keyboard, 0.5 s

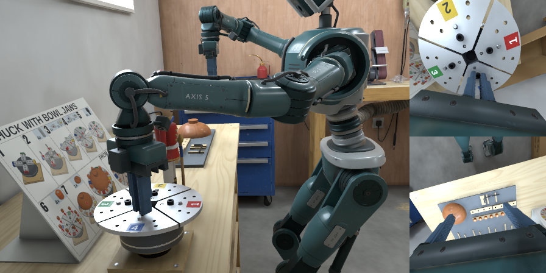R 22 120 1298, 0 100 0, -13 0 -99, 110. L -129 277 574, 0 100 0, 74 0 -67, 10. Base. Camera 403, -1 26 97, 100 6 0

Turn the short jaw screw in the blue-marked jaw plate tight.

L> e60 x10
